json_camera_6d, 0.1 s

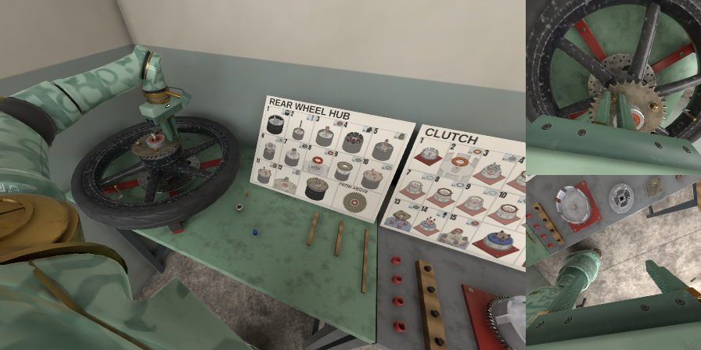R 522 252 17, 0 70 71, 82 40 -40, 110. L -297 -130 650, -1 71 71, -40 65 -65, 12. Base. Head 35 45. Camera 531, 0 -71 -71
{"right": {"position": [0.522, 0.252, 0.017], "rotation": [0.567, -0.589, 0.576, 0.824, 0.404, -0.398], "gripper": 0.110}, "left": {"position": [-0.297, -0.130, 0.650], "rotation": [0.916, 0.289, -0.278, -0.401, 0.646, -0.649], "gripper": 0.012}, "base": [0.000, 0.000, 0.000], "head": [0.610, 0.785]}

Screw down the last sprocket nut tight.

{"right": {"position": [0.522, 0.252, 0.017], "rotation": [0.567, -0.588, 0.576, 0.824, 0.405, -0.397], "gripper": 0.110}, "left": {"position": [-0.297, -0.130, 0.651], "rotation": [0.765, 0.458, -0.454, -0.644, 0.534, -0.548], "gripper": 0.007}, "base": [0.000, 0.000, 0.000], "head": [0.607, 0.786]}
